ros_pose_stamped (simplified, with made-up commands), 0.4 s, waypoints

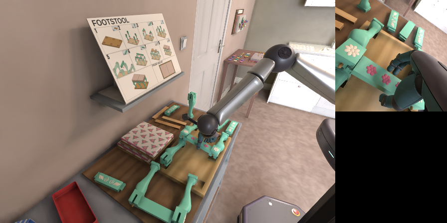R 599 37 75, 15 1 -99, -22 -97 -4, 49, tips 15 15 124, 23 79 125, 6 79 125, -10 40 66, -21 39 60. Base. Camera 544 661 659, 30 -78 -55, -93 -36 1
pose: {position: {x: 0.5993, y: 0.0374, z: 0.0747}, orientation: {x: -0.991, y: 0.112, z: -0.076, w: 0.011}}
gripper: {position: 0.0491}
thumb: {thumb_x: 0.0149, thumb_y: 0.0150, thumb_z: 0.1243}
index: {index_x: 0.0235, index_y: 0.0791, index_z: 0.1251}
middle: {middle_x: 0.0063, middle_y: 0.0792, middle_z: 0.1252}
ring: {ring_x: -0.0098, ring_y: 0.0401, ring_z: 0.0663}
little: {little_x: -0.0213, little_y: 0.0389, little_z: 0.0599}
base: {forward: 0.0000, left: 0.0000, turn_left: 0.000}

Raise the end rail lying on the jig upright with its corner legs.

pose: {position: {x: 0.5994, y: 0.0375, z: 0.0747}, orientation: {x: -0.991, y: 0.112, z: -0.075, w: 0.011}}
gripper: {position: 0.0380}
thumb: {thumb_x: 0.0149, thumb_y: 0.0205, thumb_z: 0.1243}
index: {index_x: 0.0235, index_y: 0.0726, index_z: 0.1251}
middle: {middle_x: 0.0063, middle_y: 0.0715, middle_z: 0.1252}
ring: {ring_x: -0.0103, ring_y: 0.0401, ring_z: 0.0661}
little: {little_x: -0.0205, little_y: 0.0388, little_z: 0.0594}
